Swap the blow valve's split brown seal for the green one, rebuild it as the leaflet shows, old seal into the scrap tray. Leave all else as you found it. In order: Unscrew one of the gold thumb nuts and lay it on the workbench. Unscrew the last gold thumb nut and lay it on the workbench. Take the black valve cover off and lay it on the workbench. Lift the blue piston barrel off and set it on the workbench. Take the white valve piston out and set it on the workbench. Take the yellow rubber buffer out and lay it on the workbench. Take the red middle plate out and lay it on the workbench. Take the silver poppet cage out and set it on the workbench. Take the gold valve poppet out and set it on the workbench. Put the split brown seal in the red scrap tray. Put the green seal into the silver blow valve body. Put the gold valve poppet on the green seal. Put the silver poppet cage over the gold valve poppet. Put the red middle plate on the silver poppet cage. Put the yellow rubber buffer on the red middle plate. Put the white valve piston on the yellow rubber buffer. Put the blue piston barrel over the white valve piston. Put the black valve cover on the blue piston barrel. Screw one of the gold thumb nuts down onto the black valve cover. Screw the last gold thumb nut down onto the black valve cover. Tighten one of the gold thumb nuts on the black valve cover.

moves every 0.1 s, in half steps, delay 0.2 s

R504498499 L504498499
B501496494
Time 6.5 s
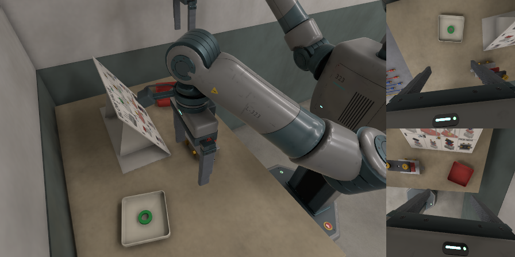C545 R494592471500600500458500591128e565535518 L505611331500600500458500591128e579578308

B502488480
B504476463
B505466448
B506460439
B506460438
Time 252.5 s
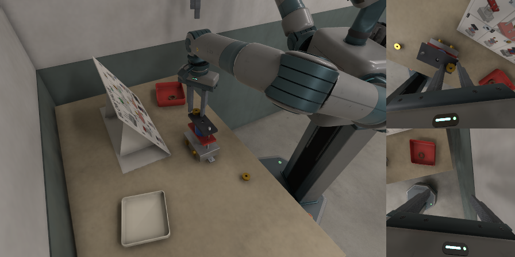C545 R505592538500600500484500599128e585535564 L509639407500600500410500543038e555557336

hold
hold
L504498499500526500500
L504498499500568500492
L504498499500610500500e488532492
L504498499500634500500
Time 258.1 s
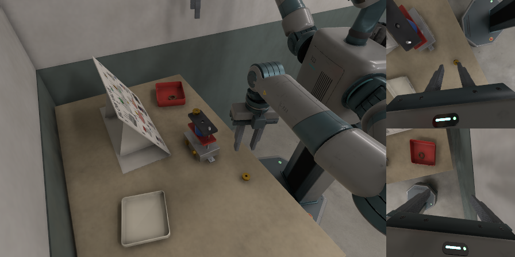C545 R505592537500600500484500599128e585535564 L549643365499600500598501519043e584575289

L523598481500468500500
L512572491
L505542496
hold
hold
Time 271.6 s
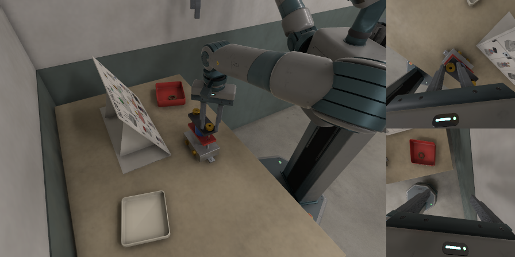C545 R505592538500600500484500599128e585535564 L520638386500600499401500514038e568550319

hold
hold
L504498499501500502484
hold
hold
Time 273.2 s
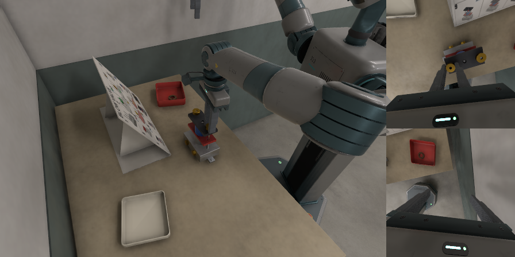C545 R505592538500600500484500599128e585535564 L520638386500600500489500599028e565561314

L502500499500664500500e486542492
L502500499500664500500
L502500499500664500500e489532498
L502500499500662500500
L502500499500662500500
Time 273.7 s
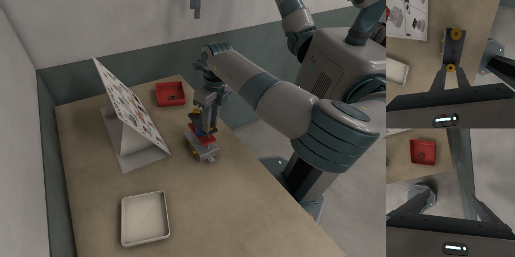C545 R505592538500600500484500599128e585535564 L520638386500600500583500555028e563568312

L503500501500662500500e489534498
L503500501500662500500
L503500501500664500500
L503500501500662500500e491532499
L503500501500660500500
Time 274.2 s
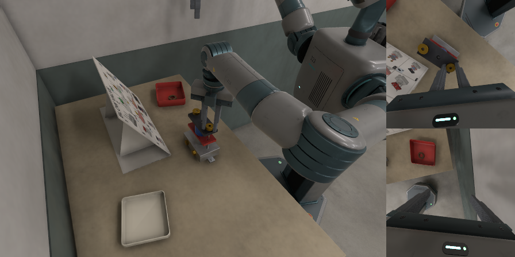C545 R505592538500600500484500599128e585535564 L520638386500600500592500461028e562573312

L503500501500658500500
L503500501500656500500e492526501
L503500501500656500500
L503500501500656500500
L502500499500644500500e494524500
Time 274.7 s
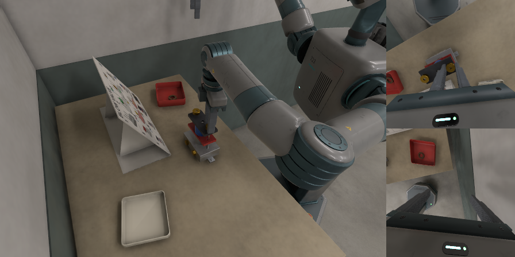C545 R505592537500600500484500599128e585535564 L520638386500600500500500400028e560580311

L502500499500604500500
L502500499500560500500
hold
hold
hold
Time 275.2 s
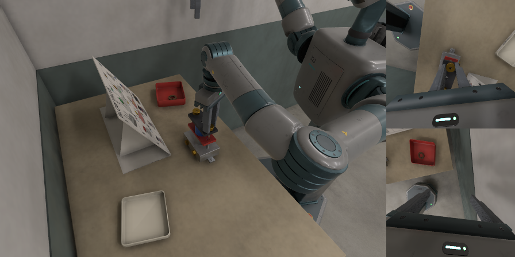C545 R505592538500600500484500599128e585535564 L520638386500600500438500421028e559583311

hold
L502500499500500500515
L502498499500500500510
hold
hold
L504498499500488500500
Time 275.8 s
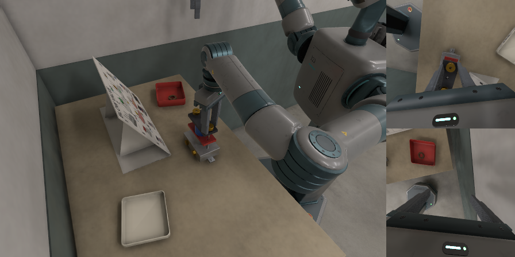C545 R505592538500600500484500599128e585535564 L520638386500600500438500422038e559583311

L504498499500448500500
L504500499500404500500
L503500497501370502500e504480500
L503500497501354502500
L503498497501348502500
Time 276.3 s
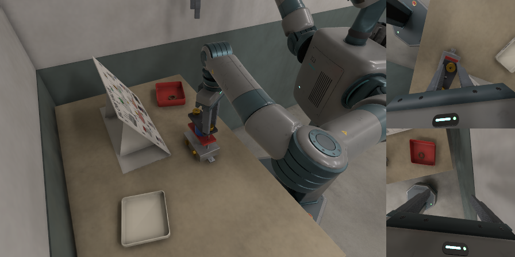C545 R505592538500600500484500599128e585535564 L520638386500600500463500407038e560582311

L504498499500346500500e505474502
L502498499500344500500
L502498499500342500500
L502498499500340500500e506472504
L504498499502338499500
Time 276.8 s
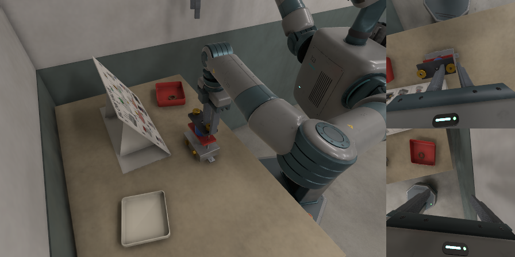C545 R505592538500600500484500599128e585535564 L520639386500600500552500414038e561577311

L503496497503338501500
L503498497500336500500e508466505
L501498497500338500500
L502498499500338500500
L502498499500338500500e507468508
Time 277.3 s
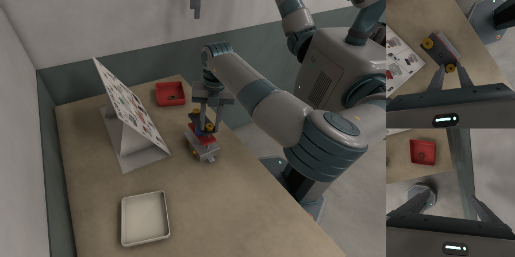C545 R505592538500600500484500599128e585535564 L520638386500600500599500517038e563570312

L504498499500336500500
L503498497500336500500
L503498497500336500500e510464509
L501498497501338502500
L502498499501338502500e511458513
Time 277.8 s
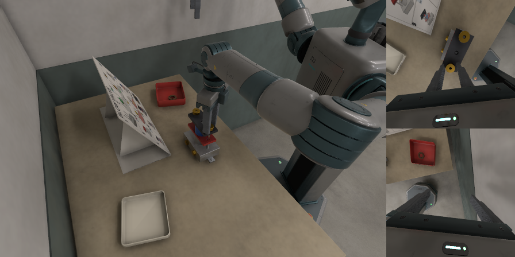C545 R505592538500600500484500599128e585535564 L520639386500600500540500592038e564565313

L502496499503338501500
L504496499503338501500e511458517
L504498499502338499500
L504498499500340500500
L502498499500376500500e507468519
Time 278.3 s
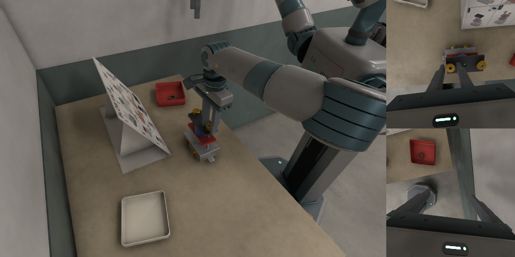C545 R505592538500600500484500599128e585535564 L520638386500600500429500570038e567555316

L501498497500424500500
hold
hold
hold
hold
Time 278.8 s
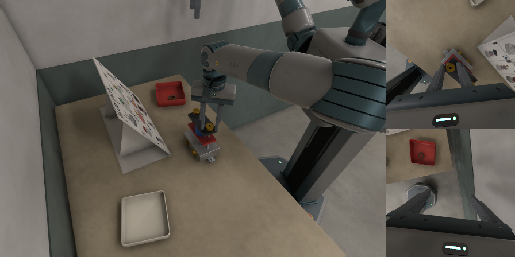C545 R505592538500600500484500599128e585535564 L520638386500600500401500512038e568551318

L504498499501500502484
hold
hold
hold
L502498499500504500492
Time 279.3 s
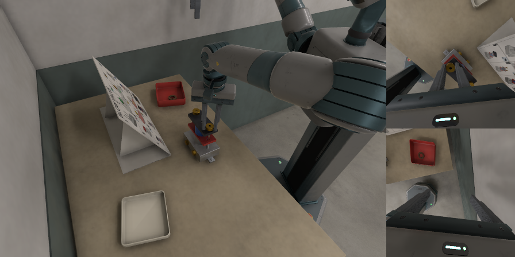C545 R504592538500600500484500599128e585535564 L520638386500600500401500512028e568551318

L502498499500540500500
L502498499500586500500e490526491
L502498499500628500500
L502498499500650500500
L502498499500658500500e484546485
L502498499500660500500
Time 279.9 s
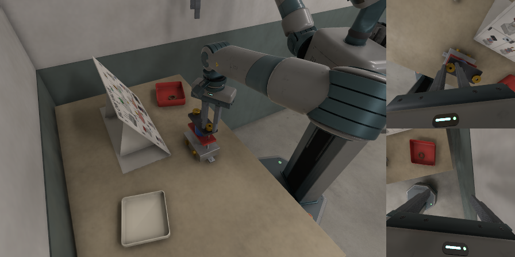C545 R505592538500600500484500599128e585535564 L520638386500600500422500562028e567556316

L502498499500662500500e487540488
L502498499500662500500
L502498499500664500500
L502498499500664500500e487540494
L502500499500662500500
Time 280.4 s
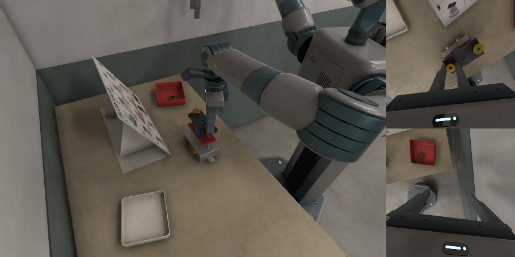C545 R505592538500600500484500599128e585535564 L520638386500600500519500598028e565564313

L502500499500662500500e490534495
L502500499500662500500
L502500499500662500500
L502500499500664500500e489534498
L502500499500664500500
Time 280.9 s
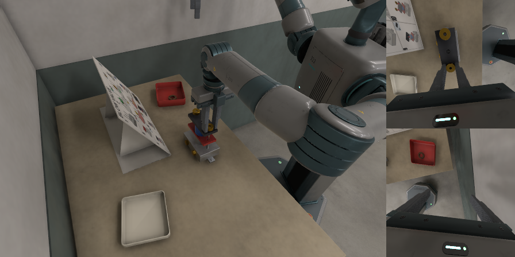C545 R505592538500600500484500599128e585535564 L520638386500600500596500528028e563571312

L502500499500664500500
L502500499500662500500e491530499
L502500499500660500500
L502500499500658500500
L502500499500656500500e492526501
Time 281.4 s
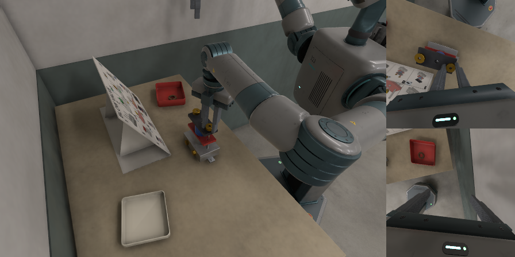C545 R505592538500600500484500599128e585535564 L520639386500600500569500427028e561576311

L502500499500656500500
L502500499500656500500
L502500499500656500500e492526503
L502500499500630500500
L502500499500586500500
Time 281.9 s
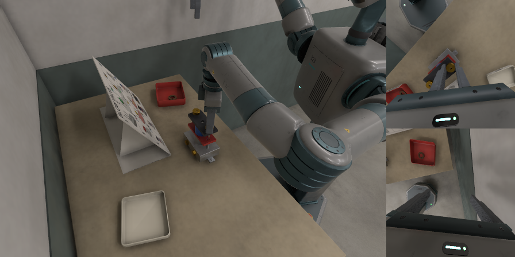C545 R505592538500600500484500599128e585535564 L520639386500600500481500402028e560581311

hold
hold
hold
hold
hold
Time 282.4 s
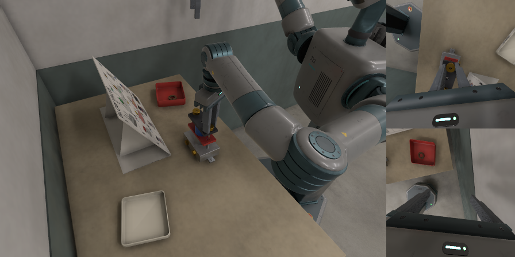C545 R505592538500600500484500599128e585535564 L520639386500600500438500422028e559583311

L502500499500500500515
L502498499500500500510
hold
hold
L504496499500476500500
L504498499500430500500
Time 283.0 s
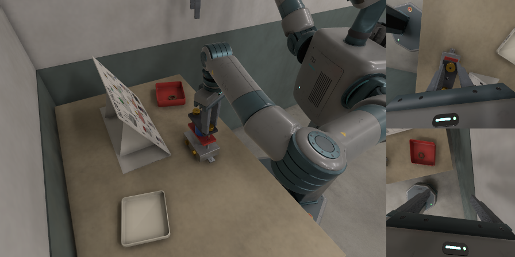C545 R504592538500600500484500599128e585535564 L520639386500600500438500422038e559583311

L502500499500388500500e504484499
L501500497501362502500
L501498497501352502500
L503498497500348500500e506476500
L504498499500346500500
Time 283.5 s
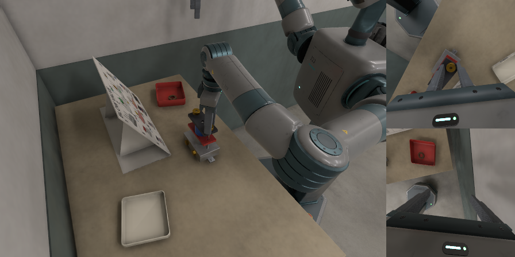C545 R505592538500600500484500599128e585535564 L520639386500600500480500402038e560581311

L504498499500344500500
L502498499500344500500e506470504
L502498499500342500500
L504498499500340500500
L504498499501338502500e508470504
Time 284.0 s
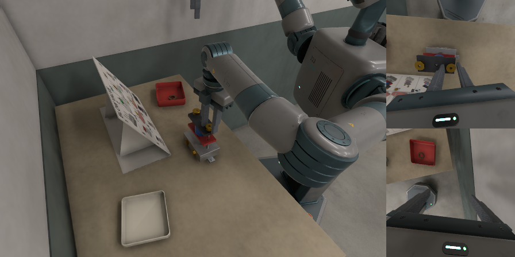C545 R505592538500600500484500599128e585535564 L520639386500600500581500441038e561575312

L503498497501338502500
L501498497501338502500
L503498497502338499500e507470506
L502498499502338499500
L504498499502338499500e508464510
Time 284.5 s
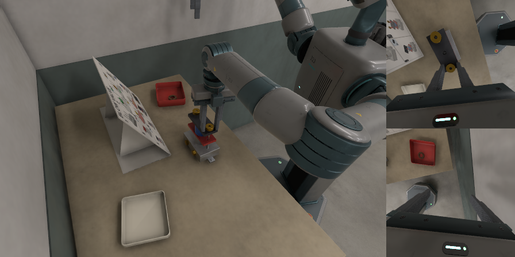C545 R505592538500600500484500599128e585535564 L520639386499600500594501534038e563570312

L504498499500338500500
L504498499500336500500
L501496497500336500500e510462511
L501498497502336499500
L501498497503338501500
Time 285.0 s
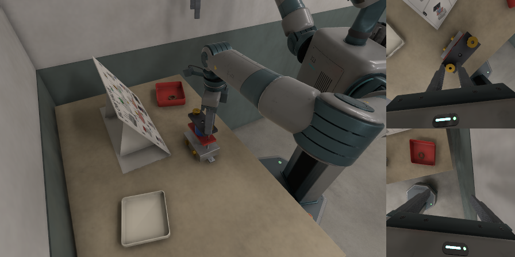C545 R505592538500600500484500599128e585535564 L520639386500600499502501600038e565562314

L504498499501338502500e511458517
L504498499500338500500
L504496499500348500500e510456522
L502498499500390500500
L501498497
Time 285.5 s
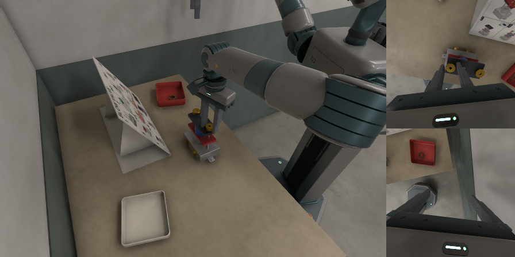C545 R505592538500600500484500599128e585535564 L520639386500600500418500557038e567555316

hold
hold
hold
hold
L504498499501500502484
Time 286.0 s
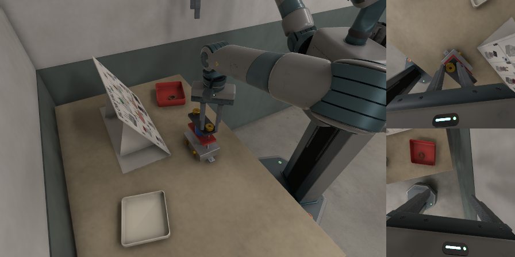C545 R505592538500600500484500599128e585535564 L520639386500600499401500512038e568551318

hold
hold
hold
L502498499500510500500
L502498499500554500492
L502498499500600500500e490532489
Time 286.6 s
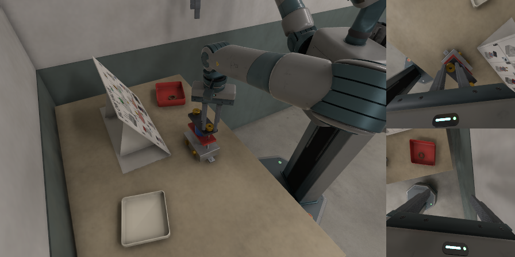C545 R505592538500600500484500599128e585535564 L520639386500600500401500512028e568551318

L502498499500636500500
L502498499500652500500e486542486
L502498499500660500500
L502498499500662500500
L502498499500662500500e486542490
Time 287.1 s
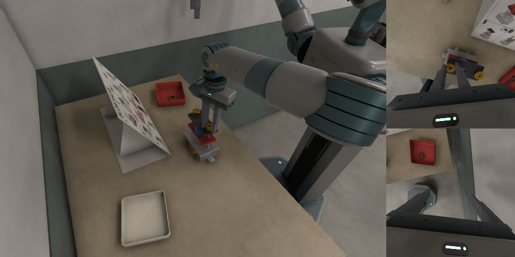C545 R505592538500600500484500599128e585535564 L520639386500600500433500575028e566558315

L502498499500662500500
L502500499500662500500
L502500499500664500500e487538494
L502500499498664501500
L502500499498664501500
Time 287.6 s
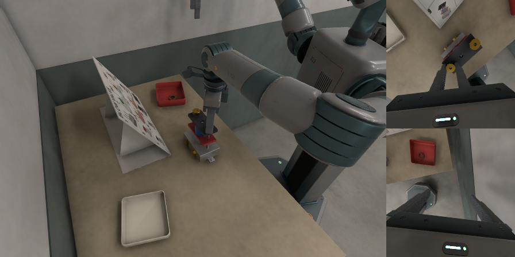C545 R505592538500600500484500599128e585535564 L520639386500600500536500593028e564566312

L502500499498662501500e489534498
L502500499500662500500
L502500499500662500500
L502500499500662500500e489532500
L502500499500660500500
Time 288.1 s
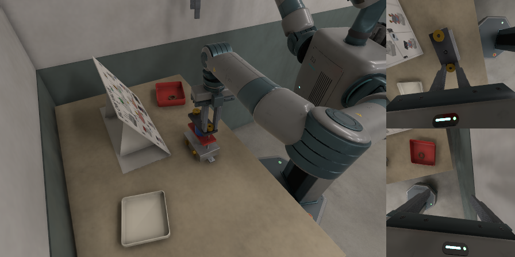C545 R505592538500600500484500599128e585535564 L520639386500600500599500511028e562573312

L502500499500658500500
L502500499500656500500e492526501
L502500499500656500500
L502500499500656500500
L502500499500656500500e492528501
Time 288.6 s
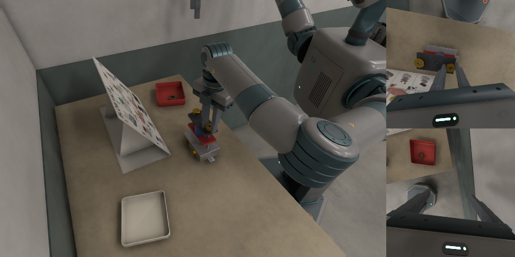C545 R505592538500600500484500599128e585535564 L520639386500600500557500418028e561578311

L502500499500656500500
L502500499500654500500e492522503
L502500499500622500500
L502500499500576500500
hold
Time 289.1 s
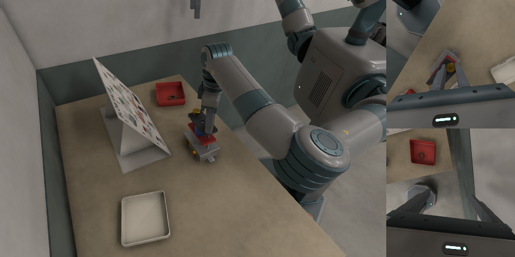C545 R505592538500600500484500599128e585535564 L520639386500600500467500406028e560582311

hold
hold
hold
L502500499500500500514
L502500499500500500510
